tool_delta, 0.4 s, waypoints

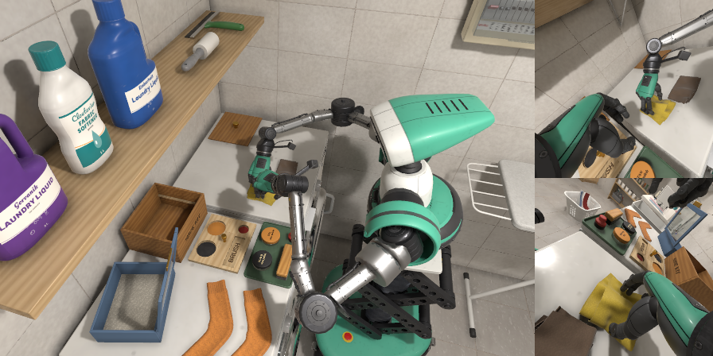R -16 1026 984, -2 100 -3, -26 -4 -97, 63, tips 15 7 124, 24 85 125, 6 84 124, -10 40 64, -21 39 58. L 11 862 815, 0 97 24, 69 18 -71, 36, tips 15 -21 124, 24 -72 126, 7 -72 125, -10 -41 66, -21 -39 60. Base. Camera 1043, 0 70 71, 100 0 0

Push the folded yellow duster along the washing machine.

R500506502501500500486t500508500i500494500m500494500r500500496l501500497 L500500500500500500501t500500500i500500500m500500500l499500499 B500500500
